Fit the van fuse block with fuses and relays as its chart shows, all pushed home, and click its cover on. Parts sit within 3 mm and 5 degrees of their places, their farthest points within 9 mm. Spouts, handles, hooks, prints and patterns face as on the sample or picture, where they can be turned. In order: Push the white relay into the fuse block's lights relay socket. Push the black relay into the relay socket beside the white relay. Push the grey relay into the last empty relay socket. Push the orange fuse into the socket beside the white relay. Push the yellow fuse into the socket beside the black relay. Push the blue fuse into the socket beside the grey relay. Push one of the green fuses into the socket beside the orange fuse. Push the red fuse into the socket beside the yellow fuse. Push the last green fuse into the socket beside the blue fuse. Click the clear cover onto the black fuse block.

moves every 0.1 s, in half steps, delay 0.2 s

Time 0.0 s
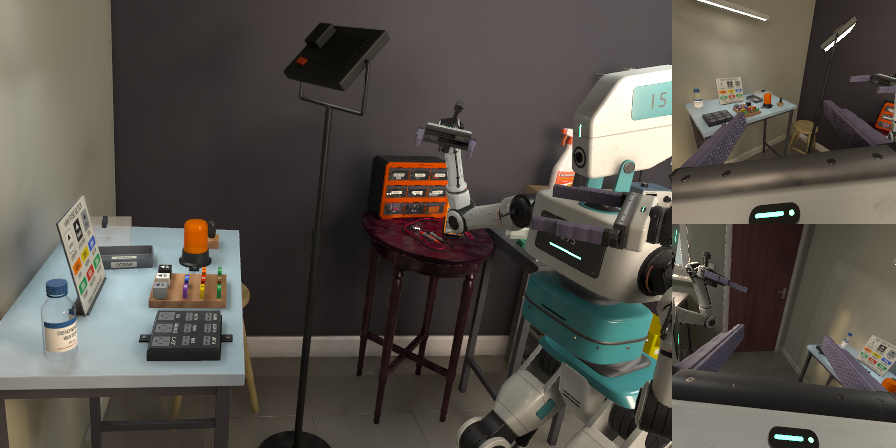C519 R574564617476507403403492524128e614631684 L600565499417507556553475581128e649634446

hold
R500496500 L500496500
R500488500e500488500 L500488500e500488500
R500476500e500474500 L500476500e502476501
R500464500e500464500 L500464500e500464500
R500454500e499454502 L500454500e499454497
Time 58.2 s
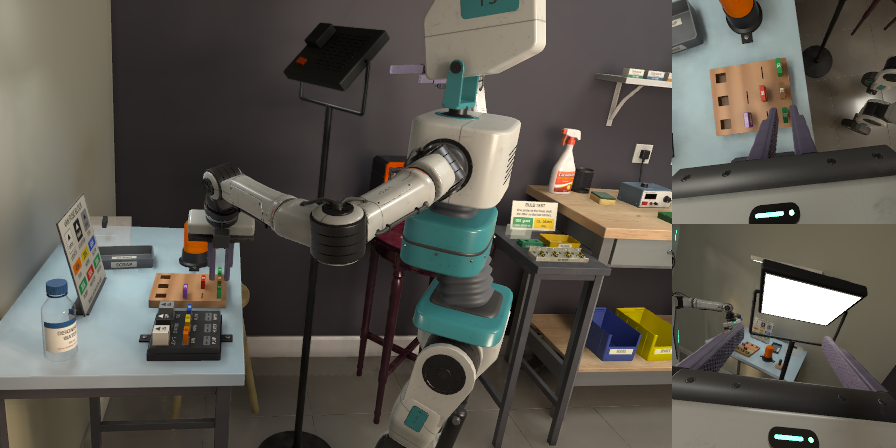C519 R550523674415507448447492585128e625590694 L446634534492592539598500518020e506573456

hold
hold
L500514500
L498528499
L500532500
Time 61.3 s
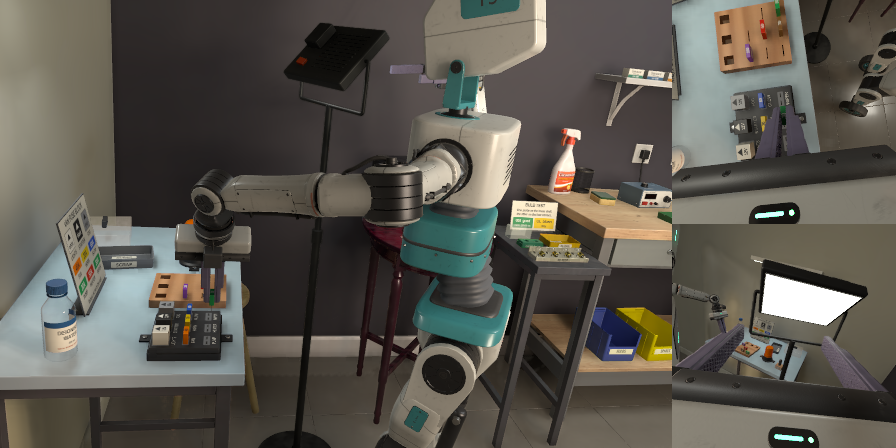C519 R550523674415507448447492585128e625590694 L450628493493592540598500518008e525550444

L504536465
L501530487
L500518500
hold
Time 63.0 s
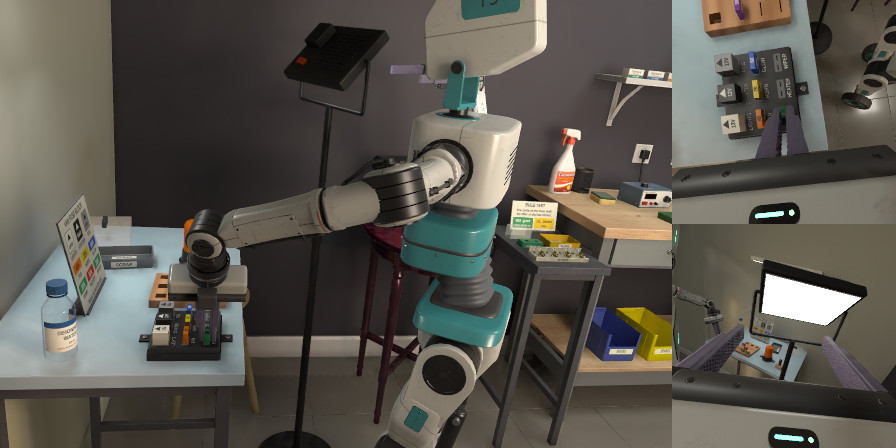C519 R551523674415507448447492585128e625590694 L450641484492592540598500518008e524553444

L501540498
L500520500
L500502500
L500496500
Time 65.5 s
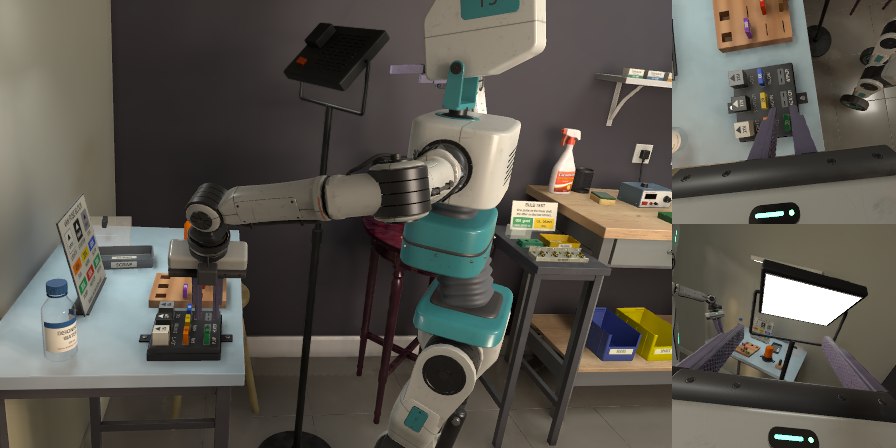C519 R550523674415507448447492585128e625590694 L449629491493592539598500518020e524552444

L471502607
L473500608
L473500606
L472500605501500503500
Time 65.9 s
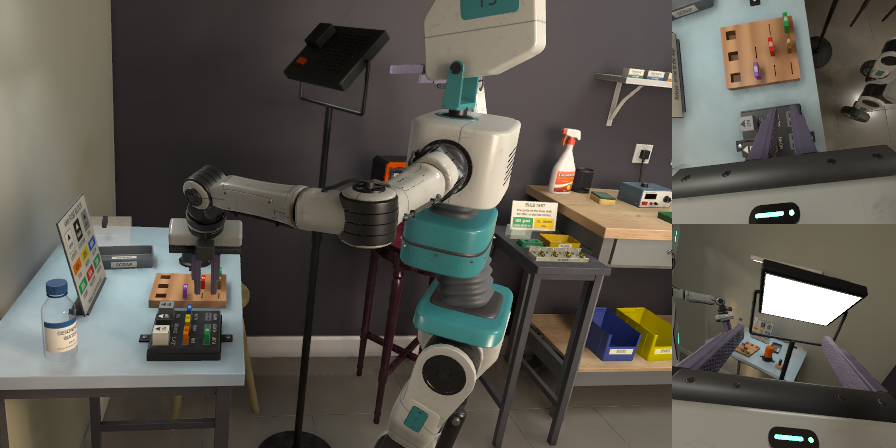C519 R550523674415507448447492585128e625590694 L443629514493591540598499518020e512566450

L471502603
L474508595502500501500
L479518584
L487528555
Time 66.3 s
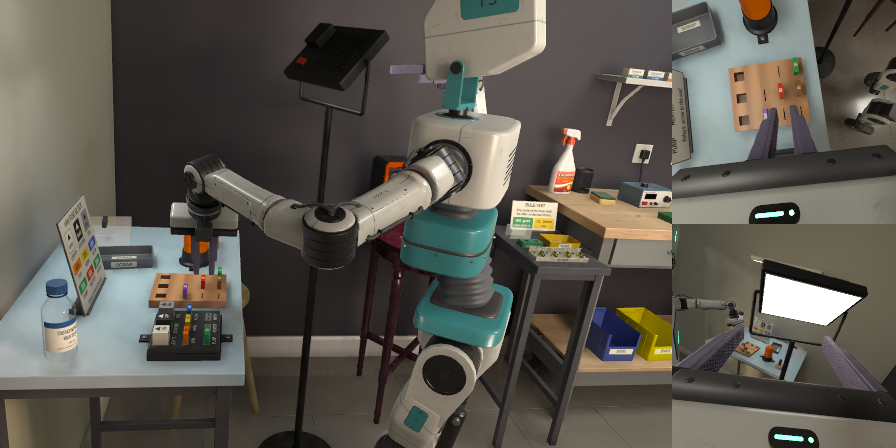C519 R550523674415507448447492585128e625590694 L437630537493591540598500518020e499578462

L494530524
L499520502
L501508498
hold
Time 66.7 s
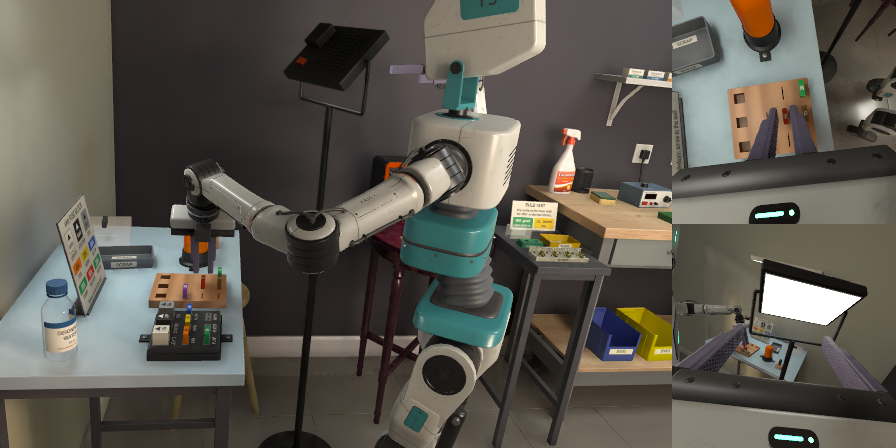C519 R550523674415507448447492585128e625590694 L435635544493591541598500518020e496582468

hold
L500512500
L500526500
L500532500
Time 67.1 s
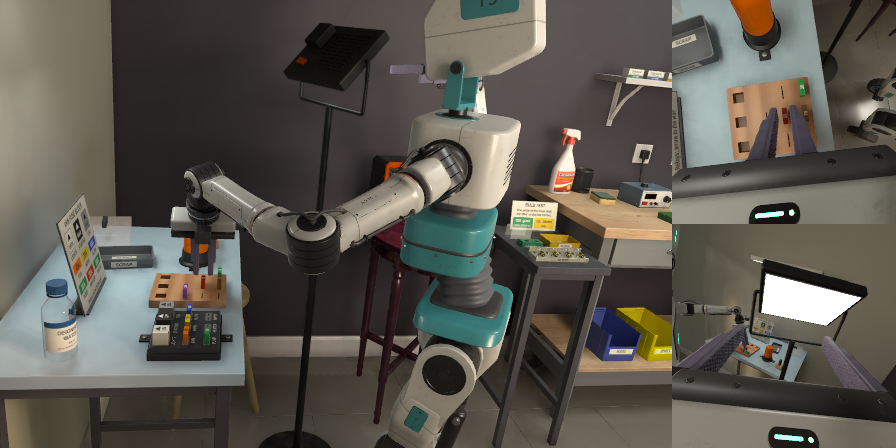C519 R550523674415507448447492585128e625590694 L435636544492591541598500518020e496583467

L500526500
L500518500
L500510500
hold
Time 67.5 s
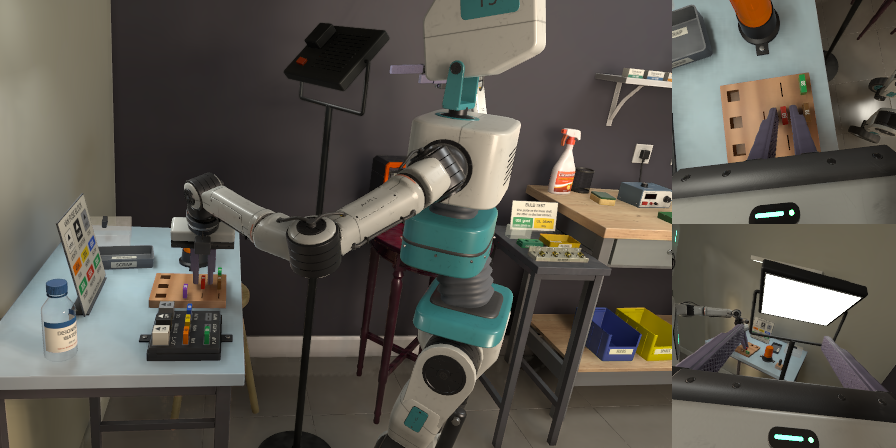C519 R550523674415507448447492585128e625590694 L435642544493591541598500518020e497584468

hold
L500500500500500500480
hold
hold
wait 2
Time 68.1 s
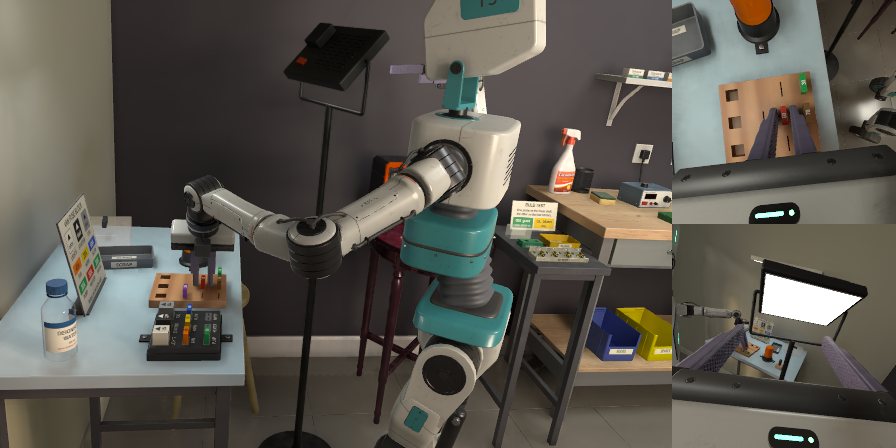C519 R550523674415507448447492585128e625590694 L435642544493591541598500518014e497584468

hold
L500498500
L500490500
L500476500
L500454500
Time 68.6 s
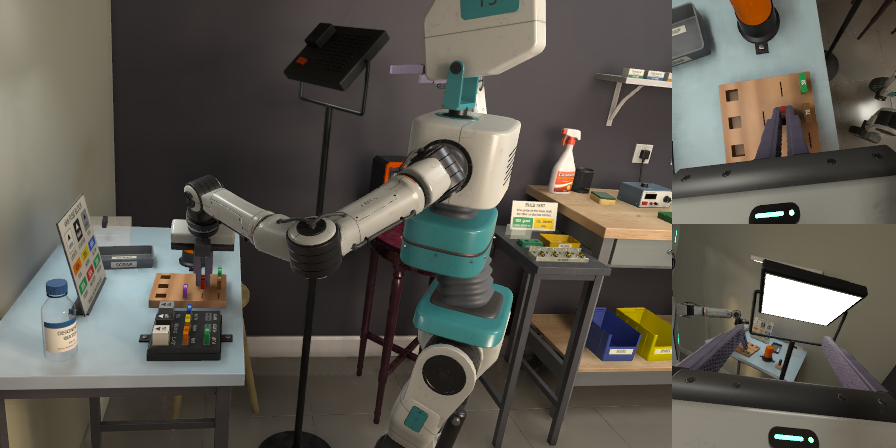C519 R550523674415507448447492585128e625590694 L435641544493591541598500518008e497584468

L503438493
L510444463
L519460432
L526482411
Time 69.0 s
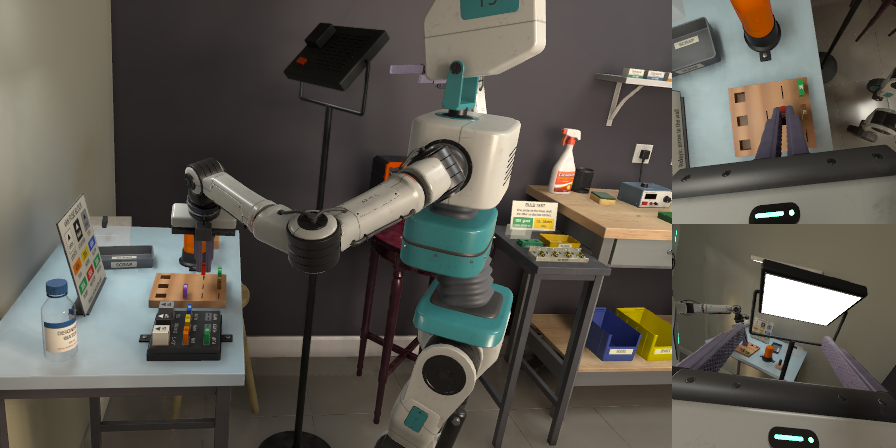C519 R550523674415507448447492585128e625590694 L436630541492591541598501518008e498580465

L527494403
L528500401
L528500401
L528500401
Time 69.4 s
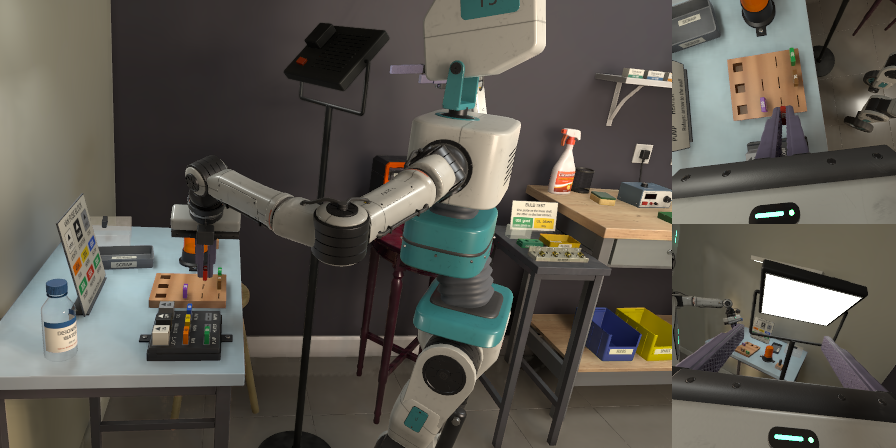C519 R550523674415507448447492585128e625590694 L442628520492591541598500518008e510569452

L527504403
L524520419
L517534440
L508536466
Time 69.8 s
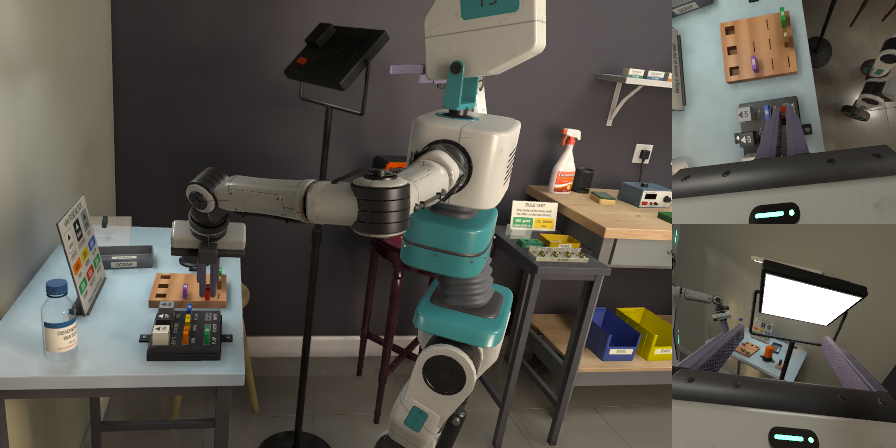C519 R550523674415507448447492585128e625590694 L447629500492591541598500518008e521554445

L503530488
L501518498
L500506500
hold
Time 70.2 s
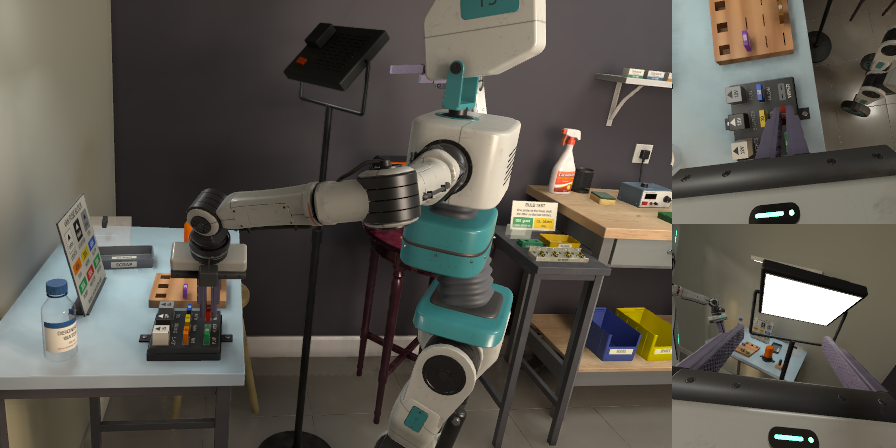C519 R550523674415507448447492585128e625590694 L448636496493591541598500518008e522553445

hold
L499504502
L499510502
L499516502
L500518500
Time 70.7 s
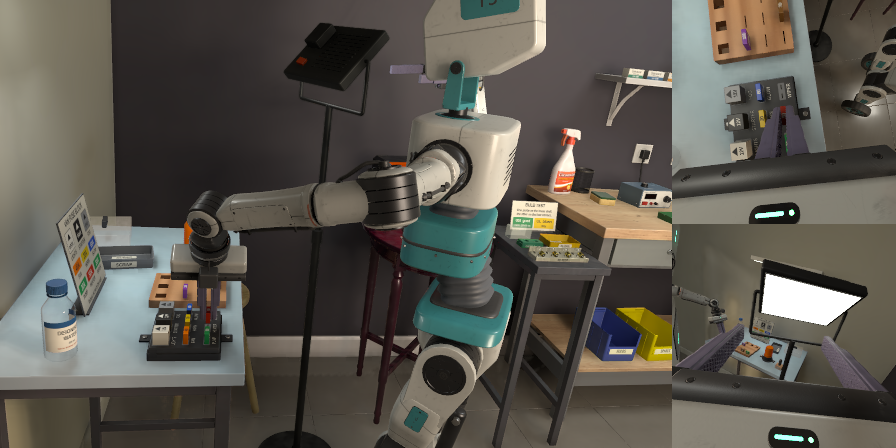C519 R550523674415507448447492585128e625590694 L448637496492591541598500518008e522554445

L500520500
L500522500
L500526500
L500532500
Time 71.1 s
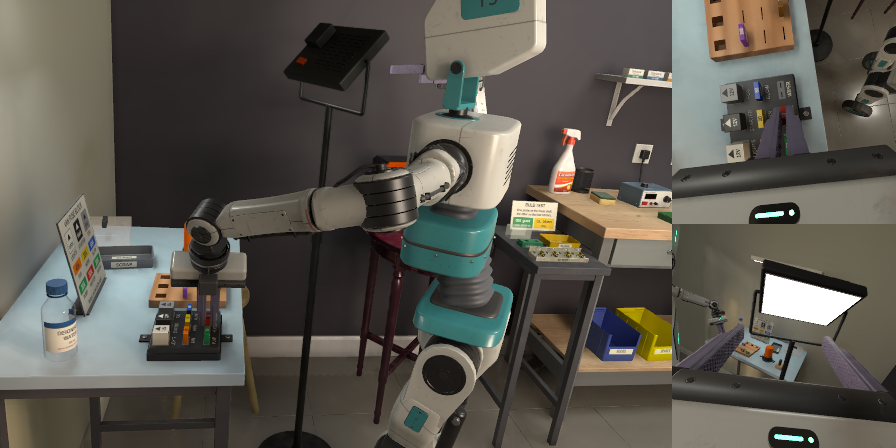C519 R550523674415507448447492585128e625590694 L448640496492591541598500518008e521555445

L500534500
L500542500
L500544500
L500542500
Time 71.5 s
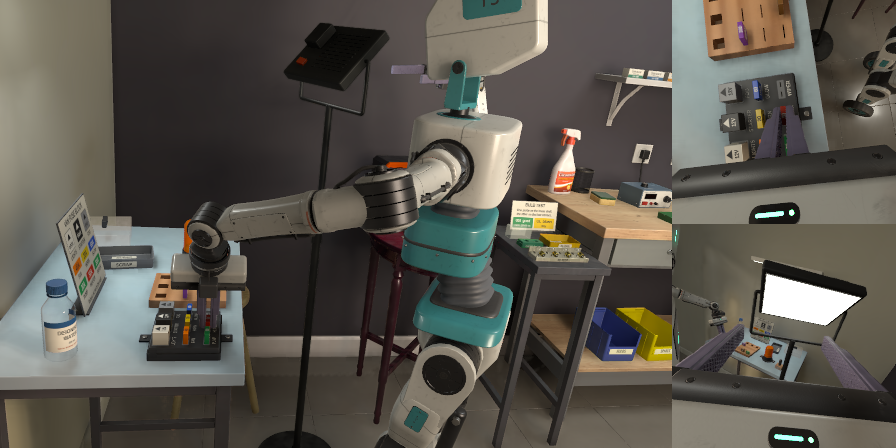C519 R551523674415507448447492585128e625590694 L448641496492591541598501518008e520556446

L500522500
L500502500
L500498500
hold
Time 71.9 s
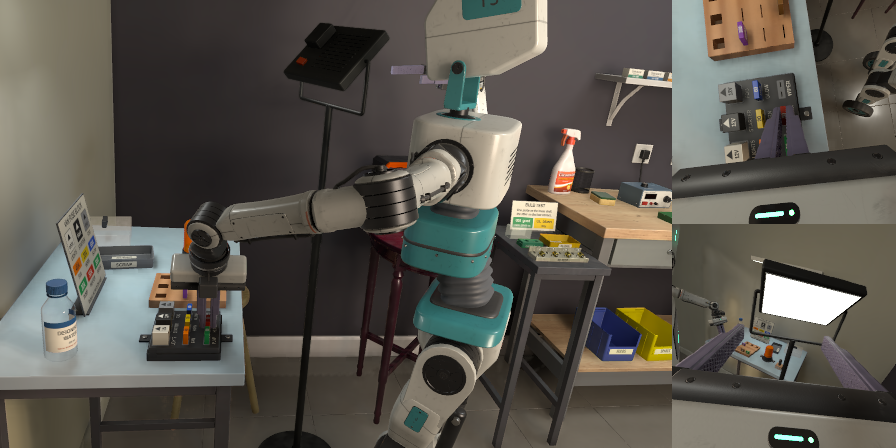C519 R550523674415507448447492585128e625590694 L448641496493591541598500518008e521555445

hold
hold
L500498500500500500512
hold
hold
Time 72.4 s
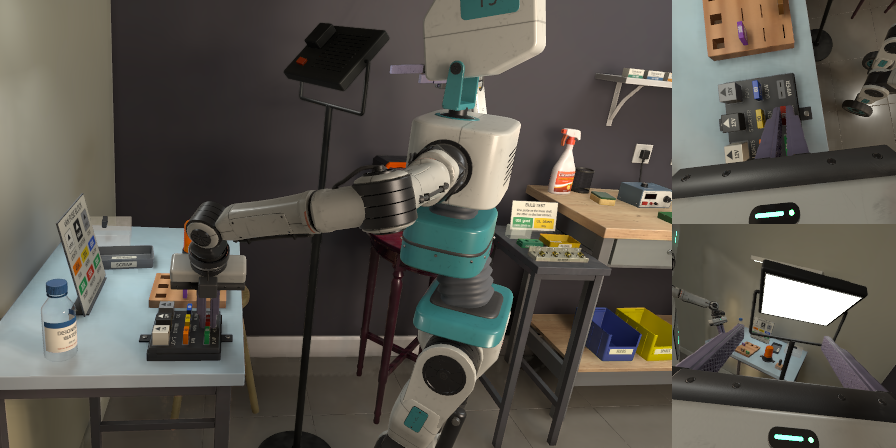C519 R550523674415507448447492585128e625589694 L448641496493591541598500518008e521555445

hold
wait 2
L500498500
L500486500
L500472504
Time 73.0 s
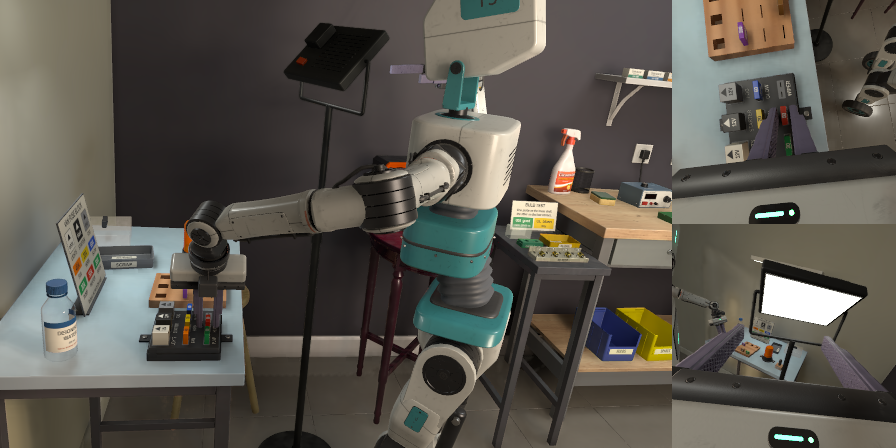C519 R550523674415507448447492585128e625590694 L448640496492591541598500518020e521555445

L499452517
L497442536
L492460568
L489488596
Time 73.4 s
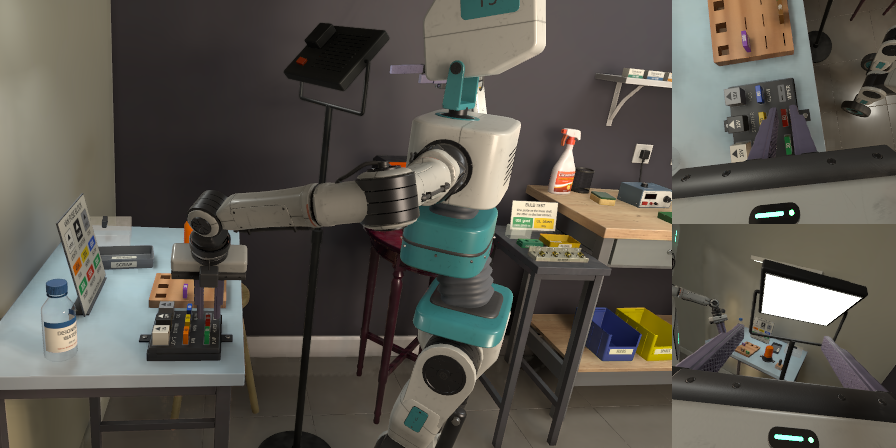C519 R550523674415507448447492585128e625590694 L448632498492591541598500518020e522554445

L486500607
L487500610e446568533
L487500610e439560545
L488498608e440558552
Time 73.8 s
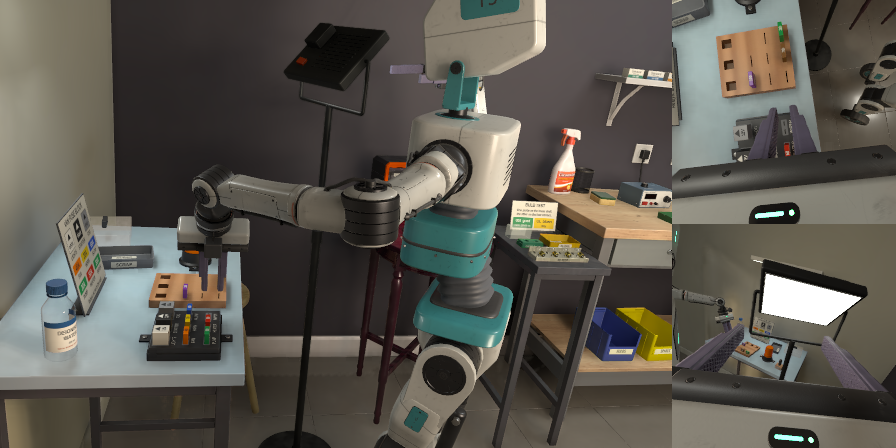C519 R550523674415507448447492585128e625590694 L446629519493591541598500518020e512568451

L488500608e441554560
L489502606
L491512596
L491522581
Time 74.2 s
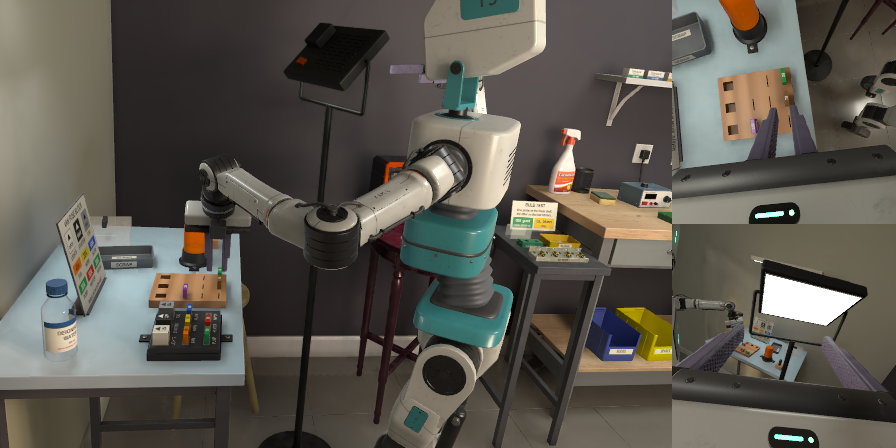C519 R550523674415507448447492585128e625590694 L443629543493591541598500518020e498579464

L494528548
L498528519
L501518503
hold
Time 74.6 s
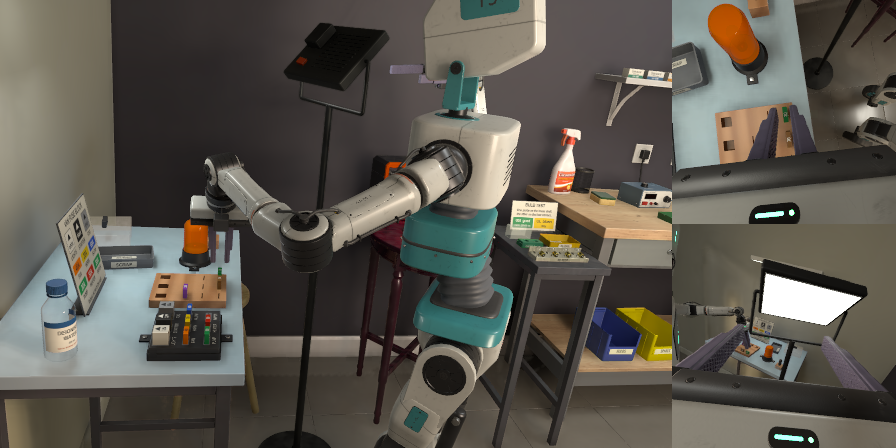C519 R550523674415507448447492585128e625590694 L442634557493591540598500518020e493585472

hold
hold
L501514498
L501528498
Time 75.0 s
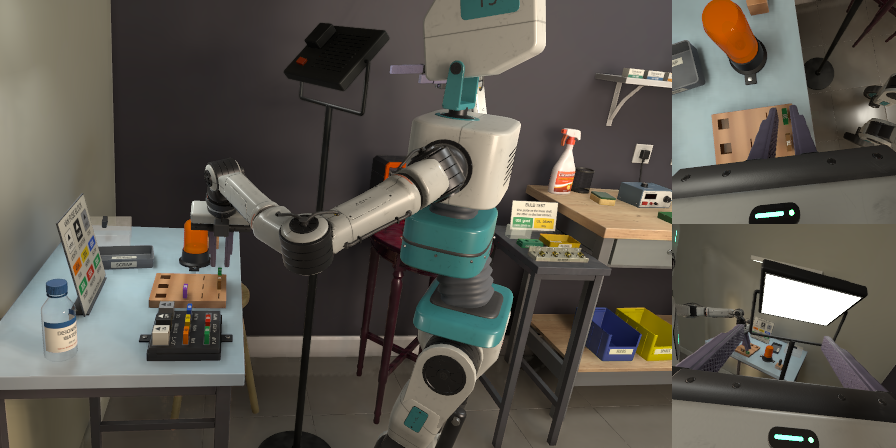C519 R550523674415507448447492585128e625590694 L442635557493591541598500518020e494585472

L500532500
L500526500
L500518500
L500510500
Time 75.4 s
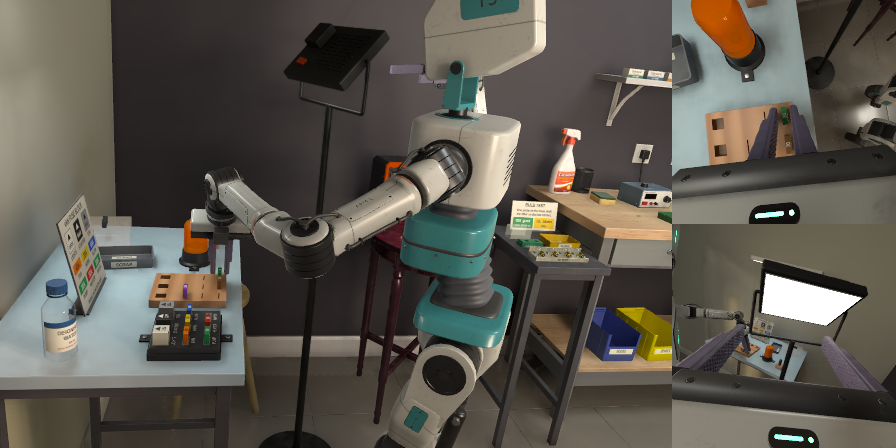C519 R550523674415507448447492585128e625590694 L442641557493591541598500518020e495587472

hold
hold
L498500499500500500480
hold
hold
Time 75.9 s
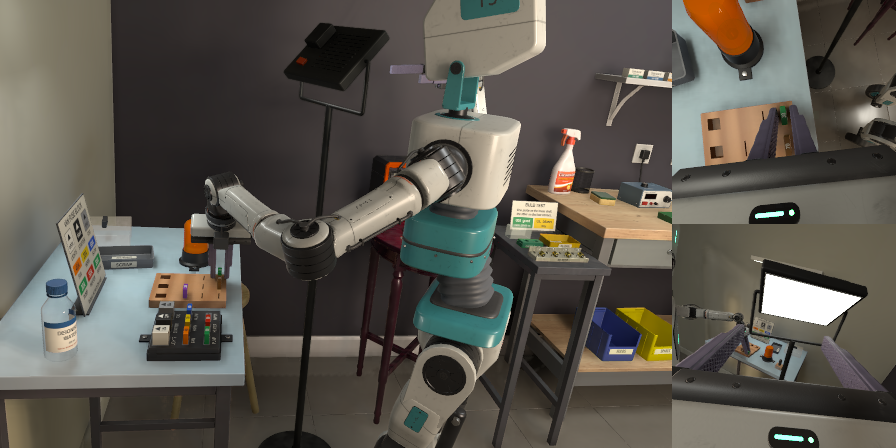C519 R550523674415507448447492585128e625590694 L442642557493591541598500518020e495587472

hold
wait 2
L500498500
L500488500
L500474500
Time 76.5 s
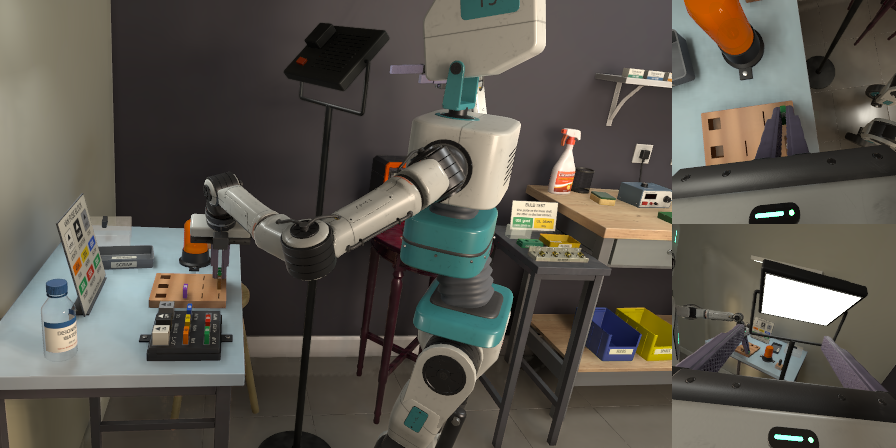C519 R550523674415507448447492585128e625590694 L442642557493591541598500518008e495587472

L500454500
L501440494
L505446463
L507462429
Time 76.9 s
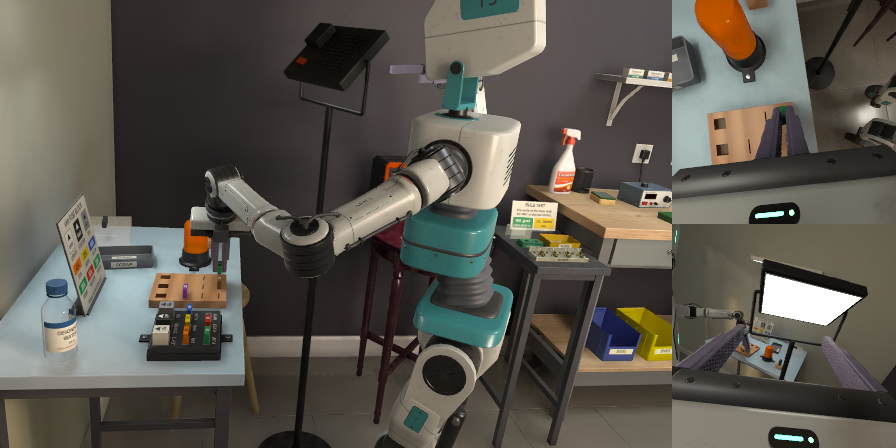C519 R550523674415507448447492585128e625590694 L442635557492591541598500518008e494584471

L508480406
L509494399
L510500397
L510502397498500499500
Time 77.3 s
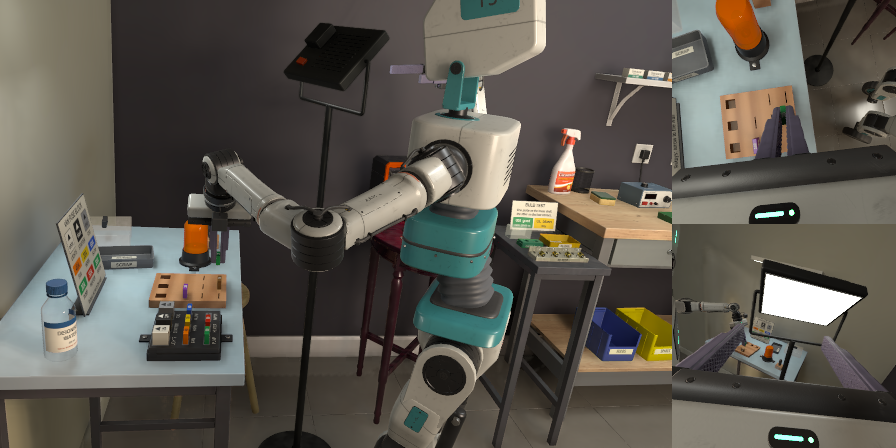C519 R550523674415507448447492585128e625590694 L443628541492591541598500518008e503576459

L510500397
L508504401
L508518416
L506534437
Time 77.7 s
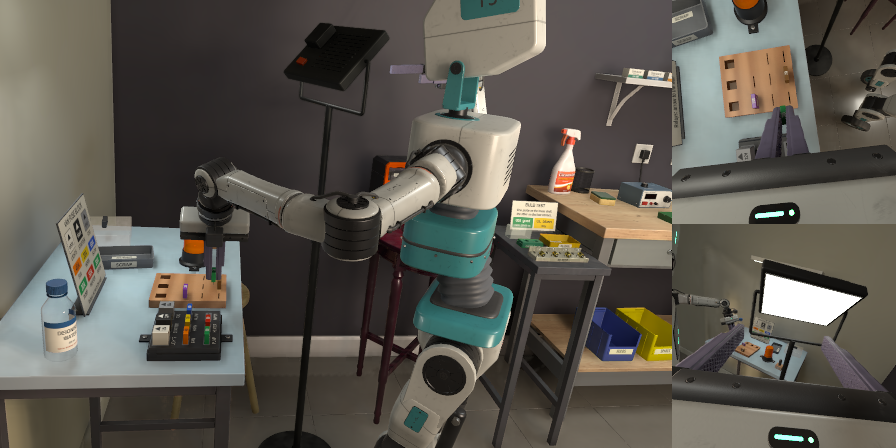C519 R550523674415507448447492585128e625590694 L445628518492591541598500518008e514564449

L504538467
L501532487
L501518498
hold
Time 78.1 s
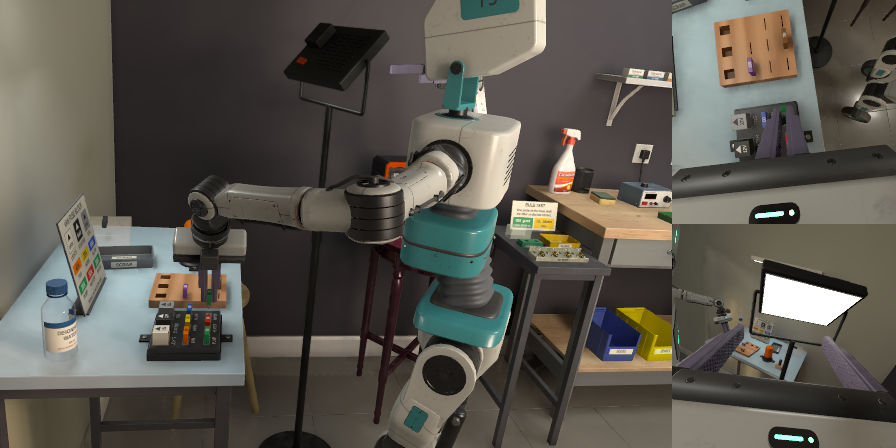C519 R550523674415507448447492585128e625590694 L446634507493591541598500518008e518560447

hold
hold
L499504502
L499508502
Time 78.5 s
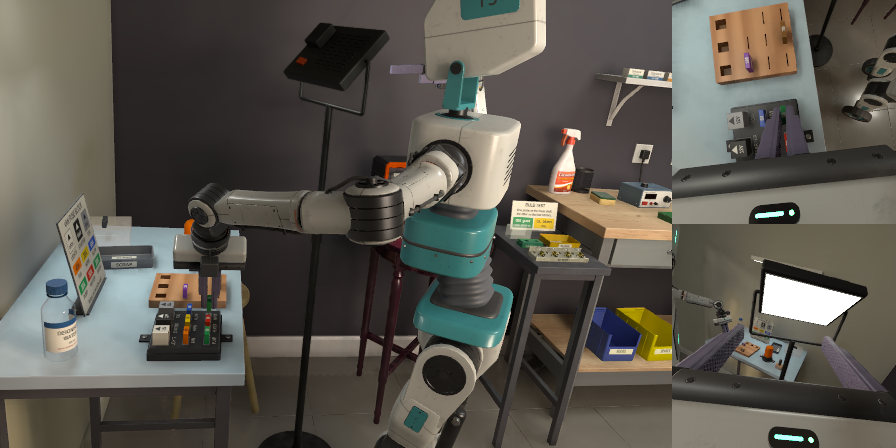C519 R550523674415507448447492585128e625590694 L446636507493591540598500518008e518560447

L500514500
L500516500
L500520500
L500522500
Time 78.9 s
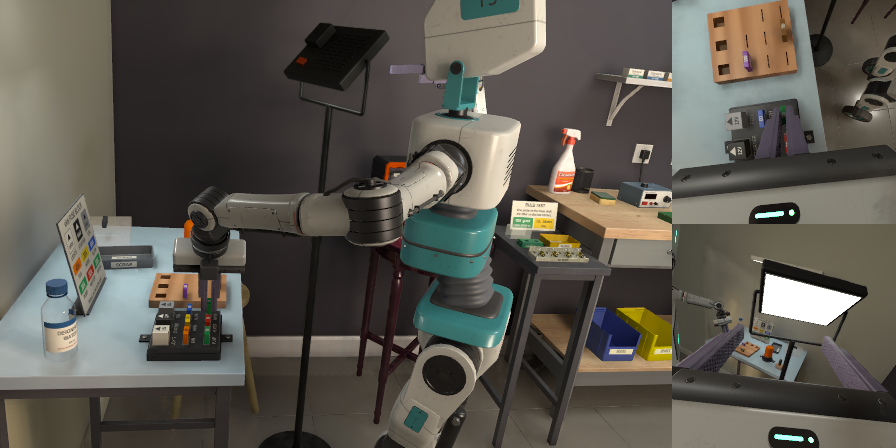C519 R550523674415507448447492585128e625590694 L446638507493591540598500518008e517561447

L500526500
L500530500
L500532500
L500540500
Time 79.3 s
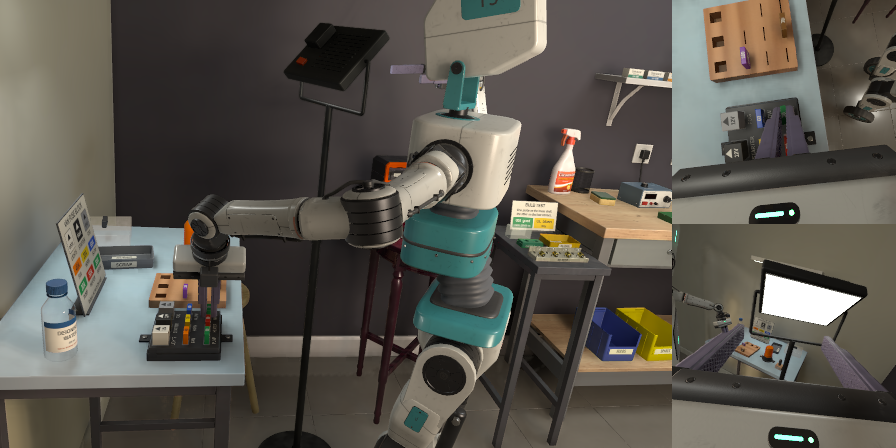C519 R550523674415507448447492585128e625590694 L446641507492591541598500518008e517562447

L500542500
L502538501
L502520501
L502500501
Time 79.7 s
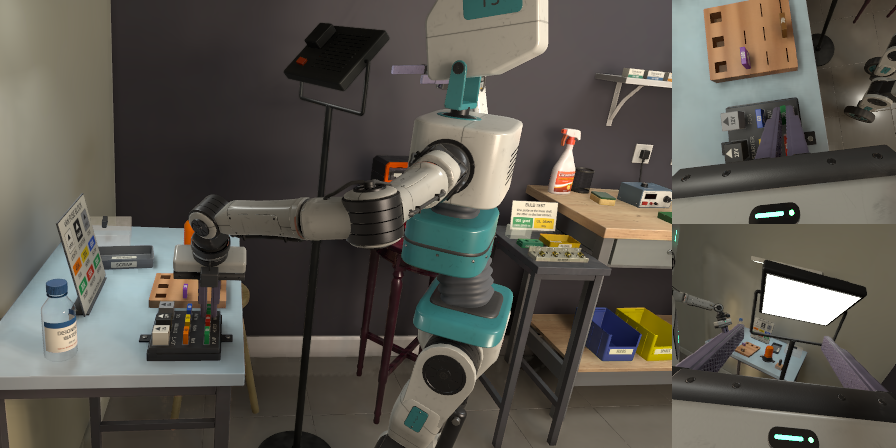C519 R551523674415507448447492585128e625590694 L446641507492591541598501518008e517562447

L502496501
hold
L500494500
hold
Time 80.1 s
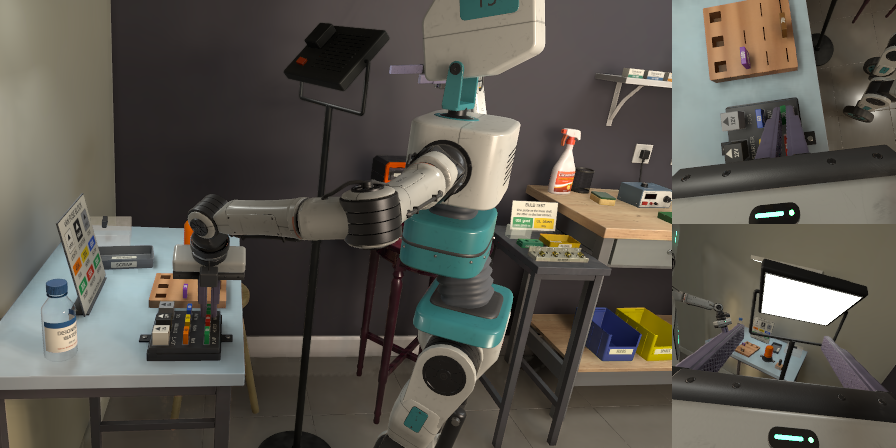C519 R550523674415507448447492585128e625590694 L446641507492591540598500518008e517562447

L500500500500500500500
hold
hold
hold
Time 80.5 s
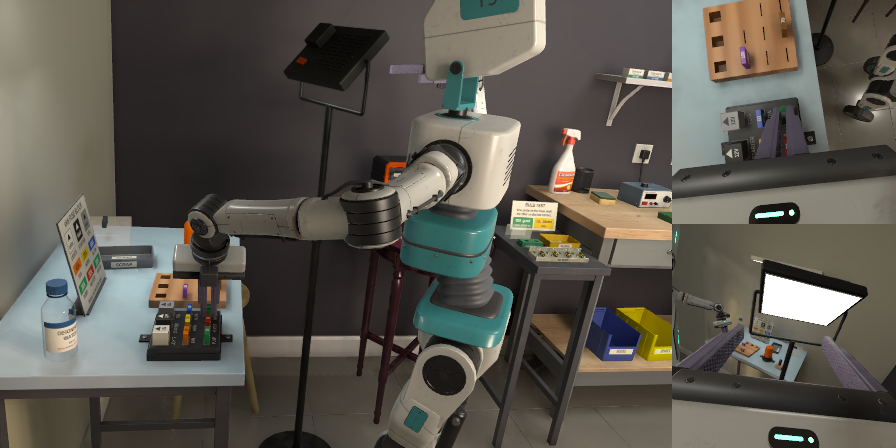C519 R550523674415507448447492585128e625589694 L446641507492591540598500518008e517562447

L500500500500500500512
hold
hold
hold
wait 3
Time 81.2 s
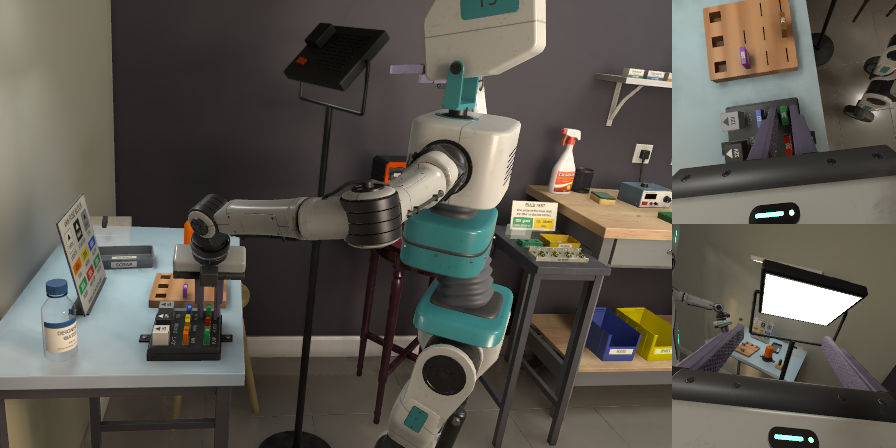C519 R550523674415507448447492585128e625590694 L446641507492591540598500518020e517562447

L500490500
L502476501
L502458501
L504442502
L507432503
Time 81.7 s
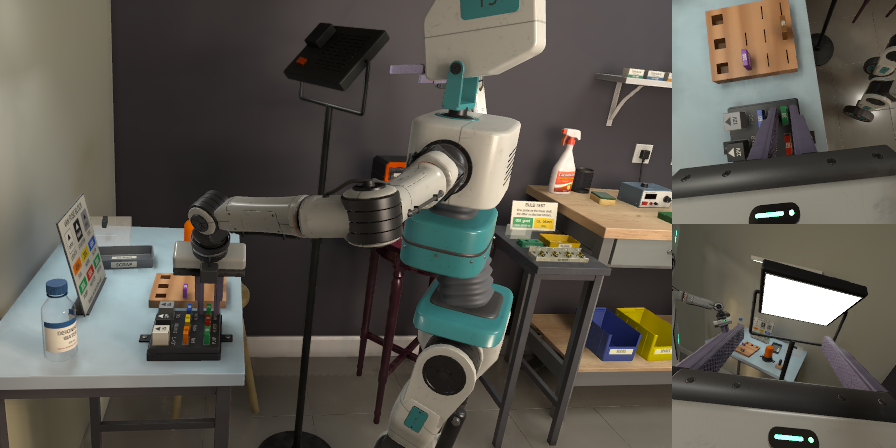C519 R550523674415507448447492585128e625590694 L446637507492591540598500518020e518560447

L510434502
L509448504
L507468503
L504484502
